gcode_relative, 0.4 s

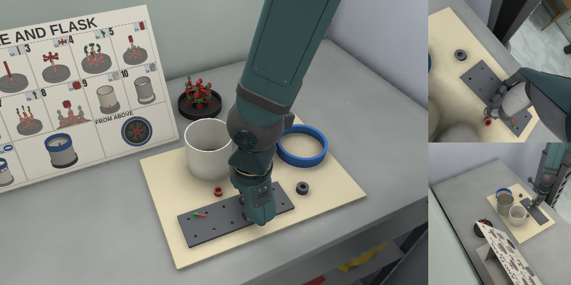R 429 219 34, 60 -2 -80, -80 2 -60, 9, tips 21 16 125, 20 40 114, 6 40 64. Base. Camera 131 447 573, 61 -34 -72, -50 -87 -1

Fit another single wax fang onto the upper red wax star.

G91 G1 X-1.0 Y0.3 Z-16.2 A0.0 B0.0 C0.0 S9.3
